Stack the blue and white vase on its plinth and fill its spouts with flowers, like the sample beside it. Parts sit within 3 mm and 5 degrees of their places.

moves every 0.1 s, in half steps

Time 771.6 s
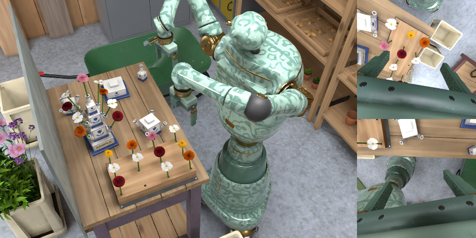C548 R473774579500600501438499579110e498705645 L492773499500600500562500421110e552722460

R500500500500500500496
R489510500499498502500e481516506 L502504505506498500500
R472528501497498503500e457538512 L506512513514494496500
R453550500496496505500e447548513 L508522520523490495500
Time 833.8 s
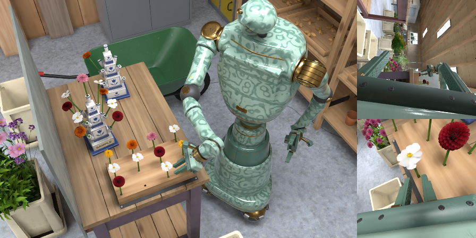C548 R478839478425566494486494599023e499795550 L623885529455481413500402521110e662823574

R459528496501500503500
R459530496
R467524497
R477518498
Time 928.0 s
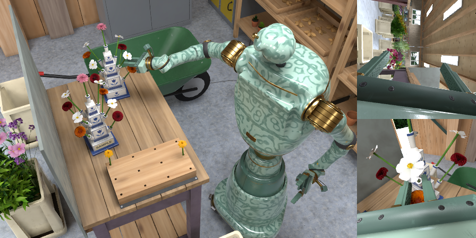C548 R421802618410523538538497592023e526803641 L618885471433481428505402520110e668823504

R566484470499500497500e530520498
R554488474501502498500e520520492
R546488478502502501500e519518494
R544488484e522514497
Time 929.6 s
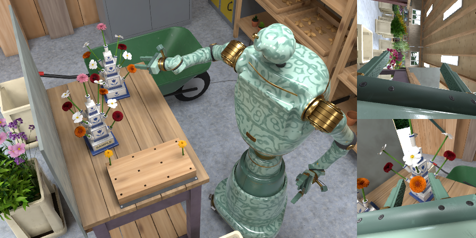C548 R435798612410522538538497592051e534808640 L618885471433481428505402520110e668823504

done
